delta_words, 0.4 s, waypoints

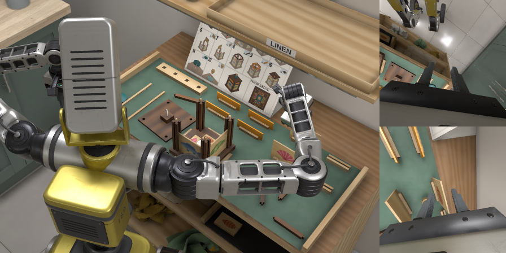R 358 1119 1075, 28 90 33, 59 -44 68, 42. L -374 1024 1055, 0 100 0, -93 0 36, 42. Base. Camera 1235, 0 73 69, 100 0 0

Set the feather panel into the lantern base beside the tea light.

R right 15 down 31 away 3 tipnear 19 tipleft 16 L right 0 B500500500
